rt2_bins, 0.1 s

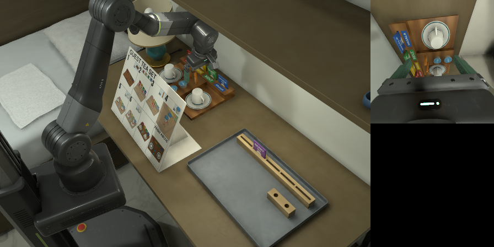R 608 214 158, -6 27 -96, -98 -21 0, 110. Base. Camera 187 -904 1126, 20 66 -72, 92 -38 -10

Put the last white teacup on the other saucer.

0 131 118 128 128 128 128 1 128 128 128
